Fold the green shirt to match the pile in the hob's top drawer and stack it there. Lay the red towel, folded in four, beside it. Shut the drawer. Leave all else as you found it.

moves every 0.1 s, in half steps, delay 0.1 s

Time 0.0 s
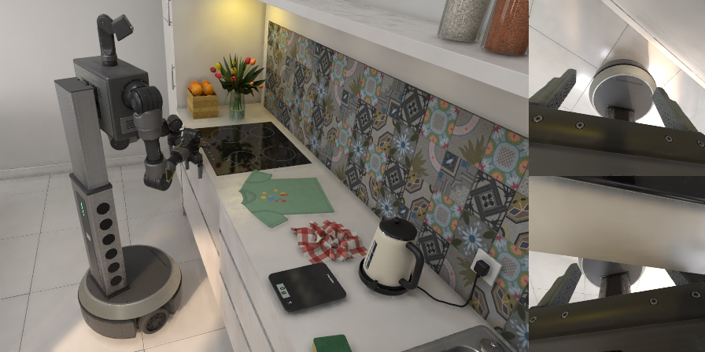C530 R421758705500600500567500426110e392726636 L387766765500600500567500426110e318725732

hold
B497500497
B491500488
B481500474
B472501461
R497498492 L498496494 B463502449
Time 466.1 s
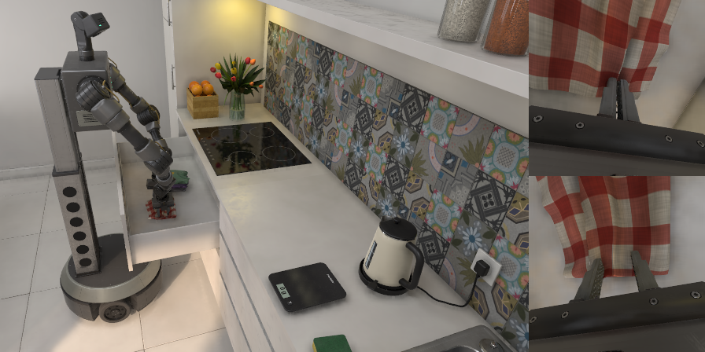C530 R377824701490596526593500537034e392708644 L357824735486598485409482464004e347709780

hold
R500500500500500500493
hold
R500500500500500500494 L500500500500500500495
hold
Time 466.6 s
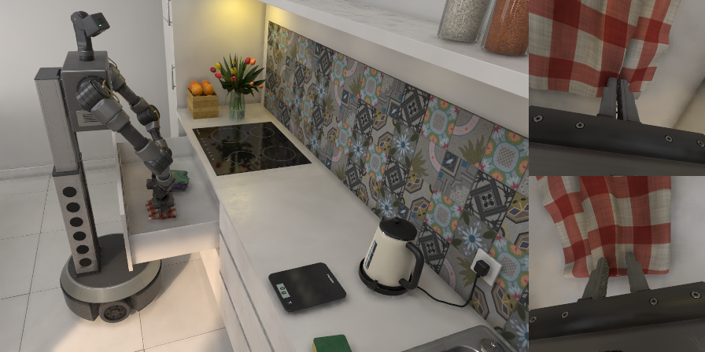C530 R377824701490596526593500537020e392709643 L357824735486598485409482464004e347709780

hold
hold
R501498502500500500493
hold
R500500500500500500494
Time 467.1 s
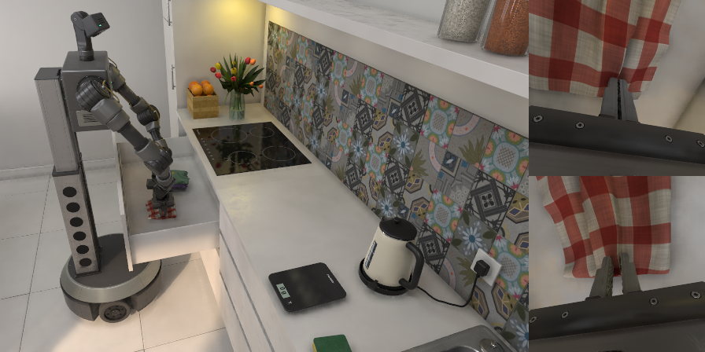C530 R377824701490596526593500537013e392708643 L357824735486598485409482464002e347709780

hold
R499500498500500500504
R500500500
hold
R500500500500500500495
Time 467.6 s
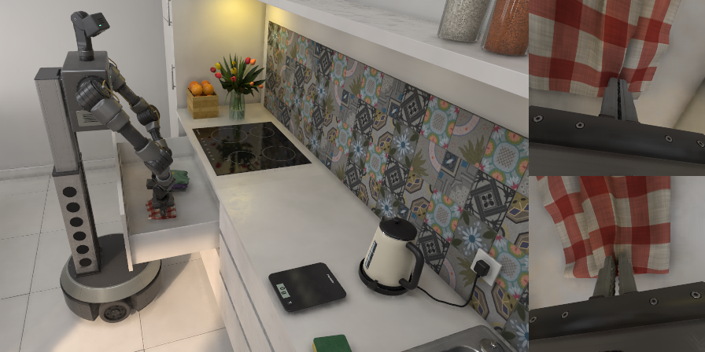C530 R377824701490596526593500537006e392708643 L357824735486598485409482464002e347709780

hold
R500500500
hold
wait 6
R500494500499500503500 L500490500
R500486500498500505500 L503480501
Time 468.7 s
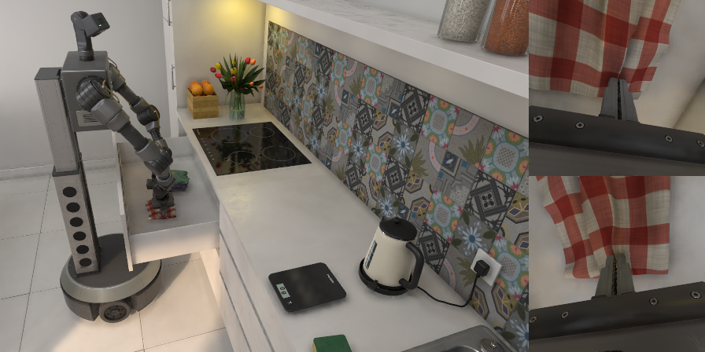C530 R377824701490596526593500537003e392708643 L357824735486598485409482464002e347709780

R503478501495500510500 L507468502e513482525
R503474501494500513500 L510462503499500498500e517478528
R505470502495500515500 L510456505
R503470501495500515500 L510456505501500497500
R505470502494500513500 L513456501
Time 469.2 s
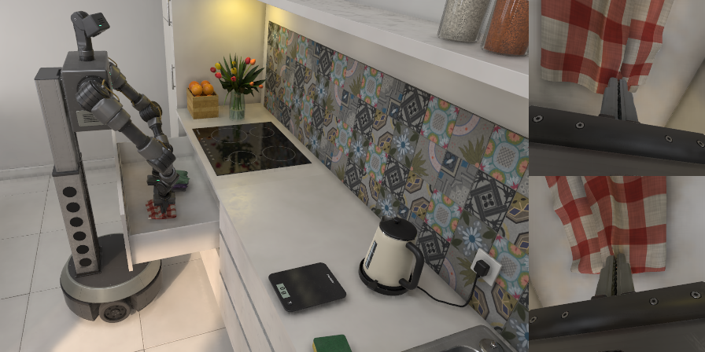C530 R377819701482596523593509537003e396705644 L359817736487598485408482464002e349705786

R504472500494500513500 L512458504501500497500
R503470501494500513500 L512458504500500496500
R501470502496500512500 L508458504502500495500
R498468501496500512500 L507460502502500493500
R497470499496500512500 L505464502504500492500
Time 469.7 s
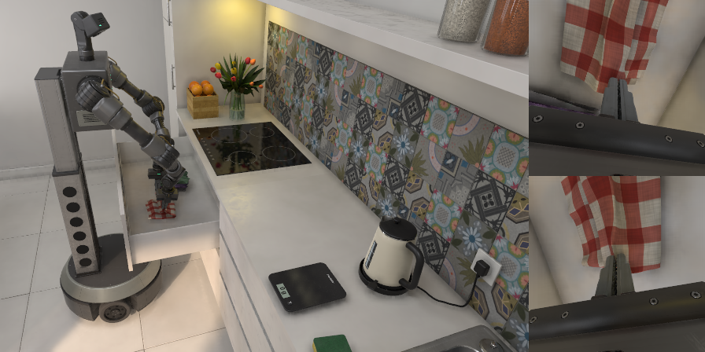C530 R378812701472594519591520536003e400701645 L362806737490599486408486464002e352700792

R499474498495500510500 L503472501
R497482499496500508500 L502478499502500495500
R498490501 L500488500
hold
hold
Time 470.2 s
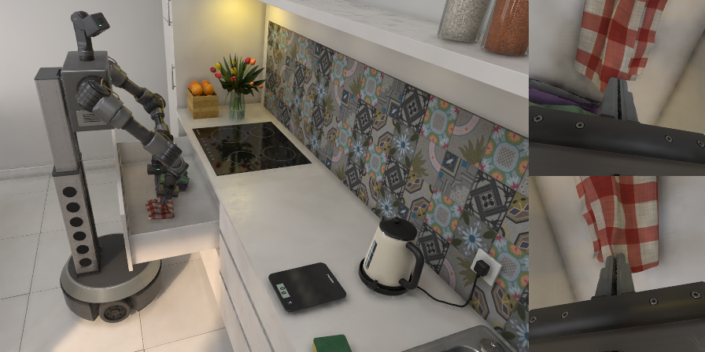C530 R377806701466593516590527535003e402699646 L362800737495599488407491464002e352697796

hold
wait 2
L494506496499500503500
L489514493497500503500
L483524489496500506500e497510491
Re506496504 L478530487494498507500
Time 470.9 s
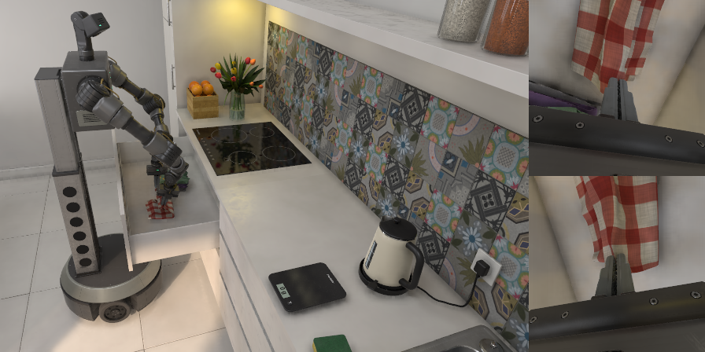C530 R378806701466593516590527535003e402699646 L361802736493599487407489464002e352698795

L477532483492498507500
L475532484492500507500
L479532484493500505500
L479534482
L482534481496498501500
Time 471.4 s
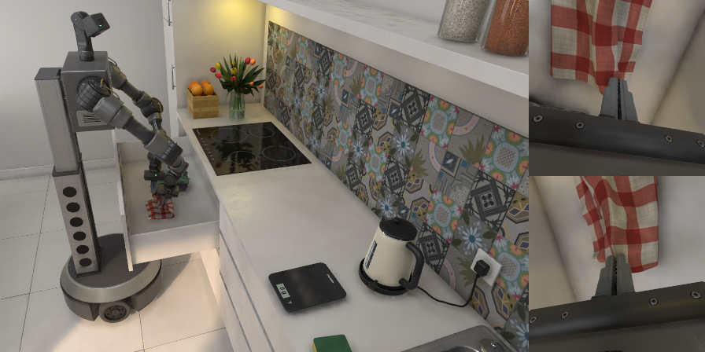C530 R378806701466593516590527535003e403698646 L356810732488598482408482464002e349702792

L482532481496500501500
L485532482496500501500
L486528484496500501500
L489522487
L493516492498498501514
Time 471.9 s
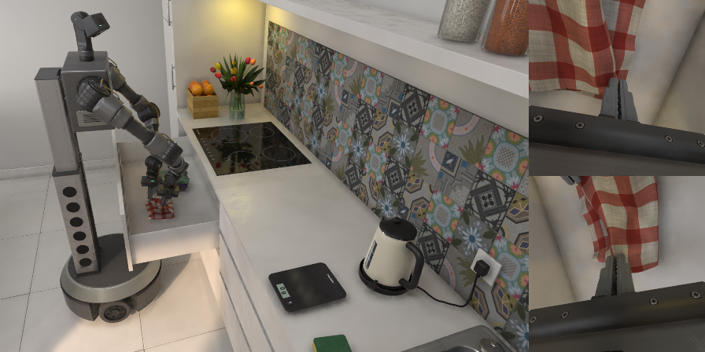C530 R378806701466593516590527535003e403698646 L352817728487597479409480464002e346708787

L496510495498498501511
hold
hold
L501500502502500499508
hold
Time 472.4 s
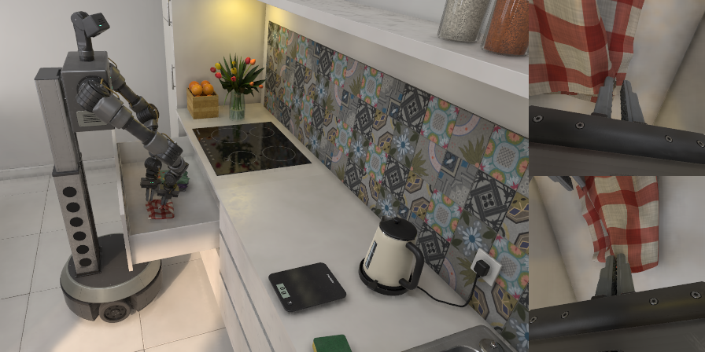C530 R378806701466593516590527535003e403698646 L351819727487597477409479464013e344709785

hold
hold
L500498500500500500519
L500490500499500498500
L504480499500500496500
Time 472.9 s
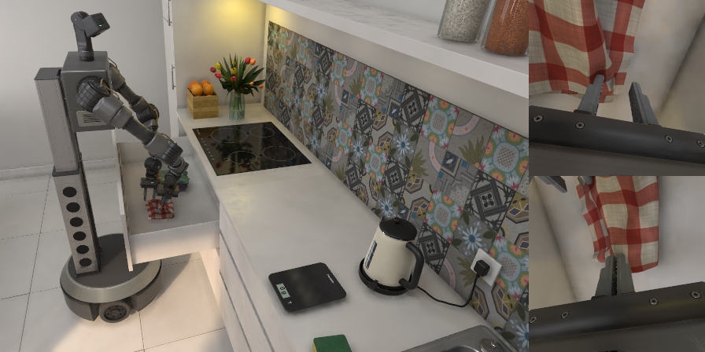C530 R378806701466593516590527535003e403698646 L351819727487597478409479464043e345709785

L508470499502500493500
L514466497501500491500e510482522
L518468496500500487500
L521474494501500487500
L523478492503500486500
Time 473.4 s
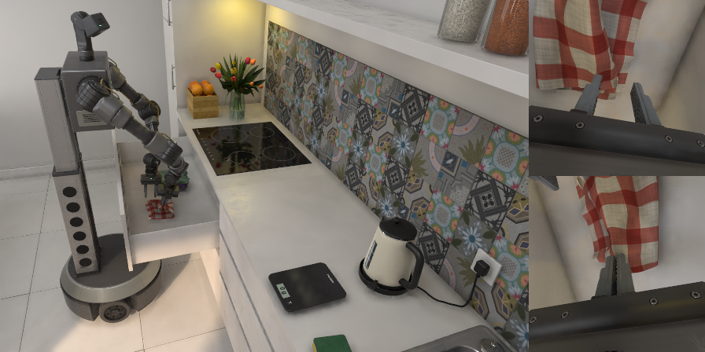C530 R378806701466593516590527535003e403698646 L354812727494598479408487464043e346706790

L528482490501500487500
L528486490501500487500
L528492490501500487500
L524494489500500489500
L518498491502500493500
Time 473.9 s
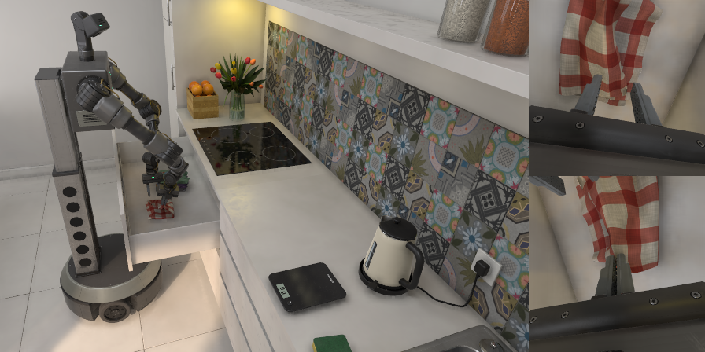C530 R378806701466593516590527535003e403698646 L361808724505598480407498463043e347705790

L509498497500500496500
L504500499
hold
hold
hold
L506510493500500500503
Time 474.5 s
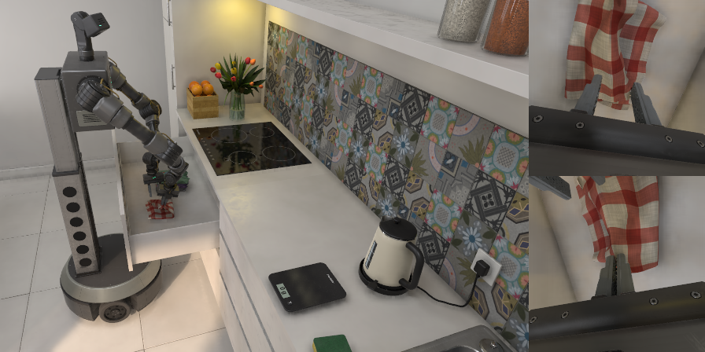C530 R378806701466593516590527535003e403698646 L362808724508598481407500463043e347705790

L513522489500500500505
L516530486
L514528486
L509526490
L505524496
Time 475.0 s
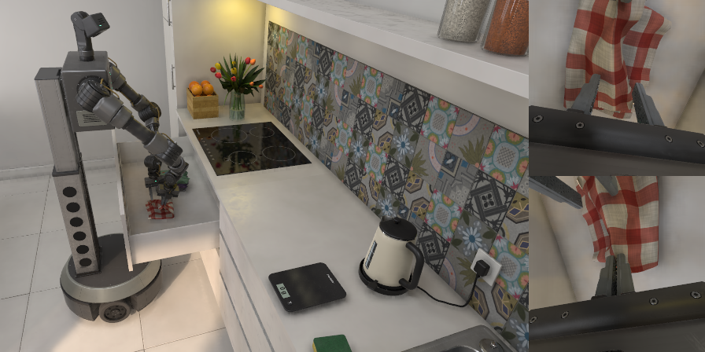C530 R378806701466593516590527535003e403698646 L365813721507598481407500463048e347707785

L502526499
L500524500
L501524497e499506479
L501524497
L502524499
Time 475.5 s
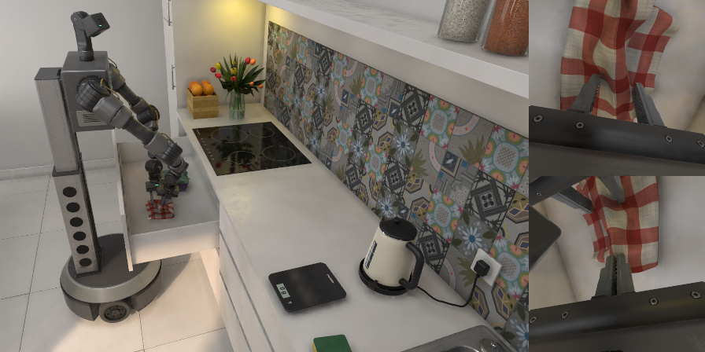C530 R378806701466593516590527535003e403698646 L366819720507598481407500463048e346709780

L500522500
L500514500
hold
hold
L500500500
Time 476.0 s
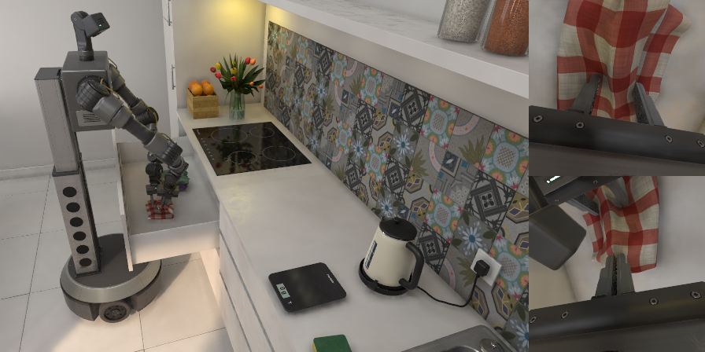C530 R378806701466593516590527535003e403698646 L366823720508598481407500463048e345711776

hold
L500502500500500500490
hold
L500502500500500500490
L501500502500500500490
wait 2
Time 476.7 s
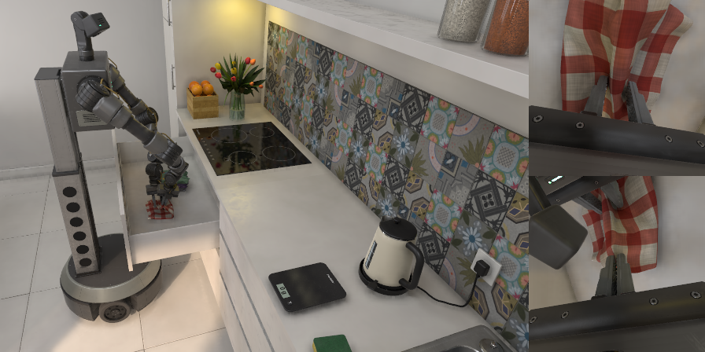C530 R378806701466593516590527535003e403698646 L366824720508598481407500463028e345711776

hold
L500500500500500500490
L502500499500500500490
hold
hold
hold
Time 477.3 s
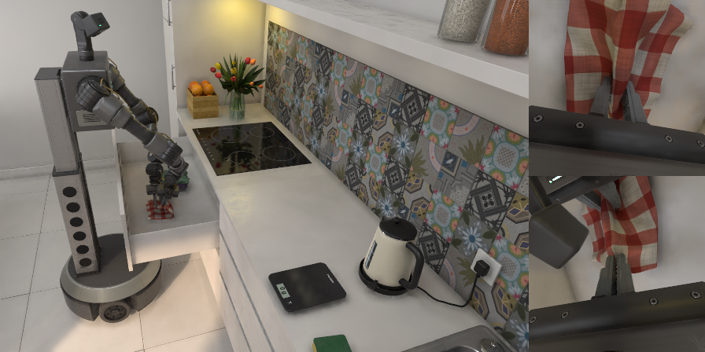C530 R378806701466593516590527535003e403698646 L366824720507598480407500463018e345711776

L500500500500500500491
L501500502
hold
hold
L500500500500500500495
hold
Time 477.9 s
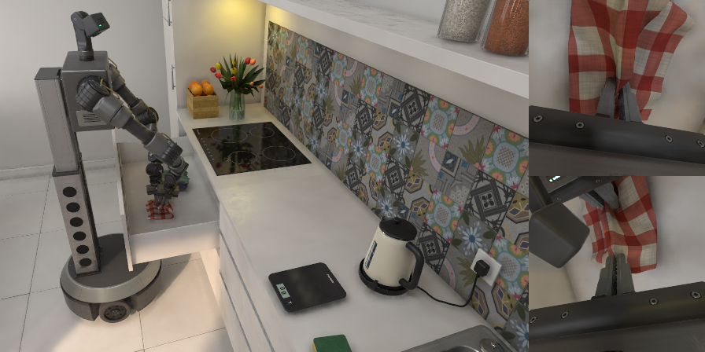C530 R378806701466593516590527535003e403698646 L366824721507598480407500463008e345711776

L500500500
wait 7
L500494500500500504500
L503486501498500507500
L505476502496500512500
L506470504495500515500
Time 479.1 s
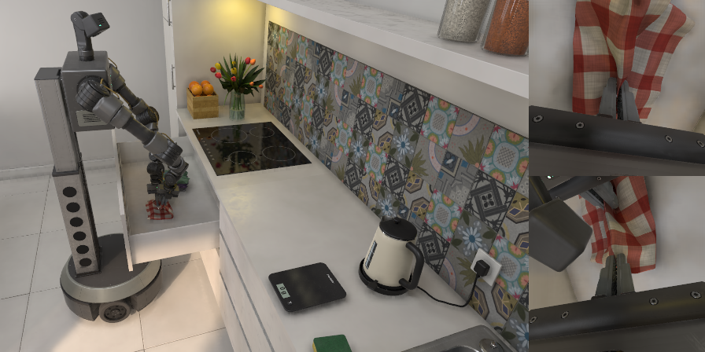C530 R378806701466593516590527535003e403698646 L367822721505598480407497463005e346710777

L506464504493500515500
L506464504494500517500
L506462504494500517500
L510462505494500517500
L508464505493500515500
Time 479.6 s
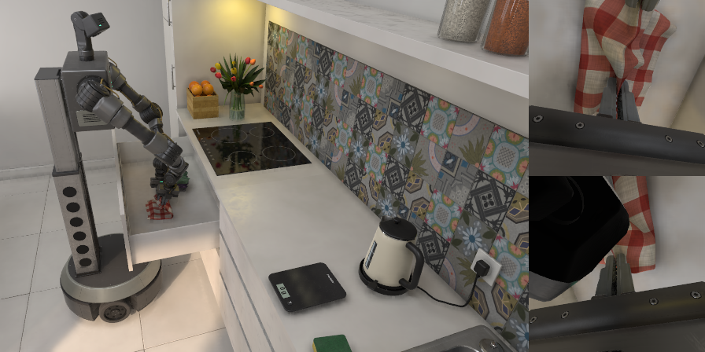C530 R378806701466593516590527535003e403698646 L368813722492596475408483464004e351706780

L508468505495500515500
L506472504496500512500
L505478502496500508500
R499500498
hold
